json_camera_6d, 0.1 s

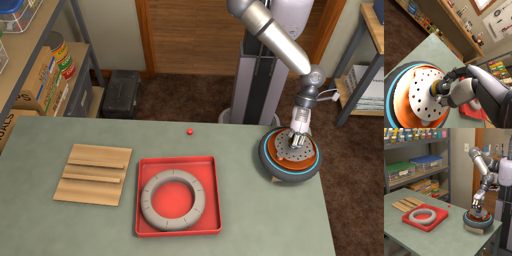R 328 34 983, 0 58 82, -31 77 -55, 37, tips 12 15 104, 20 65 105, 6 64 105, -9 34 50. Base. Camera 984, 0 -58 -81
{"arm": {"position": [0.328, 0.034, 0.983], "rotation": [0.950, 0.255, -0.183, -0.314, 0.775, -0.549], "gripper": 0.037, "thumb": [0.012, 0.015, 0.104], "index": [0.020, 0.065, 0.105], "middle": [0.006, 0.064, 0.105], "ring": [-0.009, 0.034, 0.050]}, "base": [0.000, 0.000, 0.000]}

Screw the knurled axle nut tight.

{"arm": {"position": [0.328, 0.032, 0.983], "rotation": [0.949, -0.259, 0.183, 0.317, 0.773, -0.550], "gripper": 0.028, "thumb": [0.012, 0.020, 0.104], "index": [0.020, 0.060, 0.105], "middle": [0.006, 0.060, 0.105], "ring": [-0.009, 0.034, 0.056]}, "base": [0.000, 0.000, 0.000]}
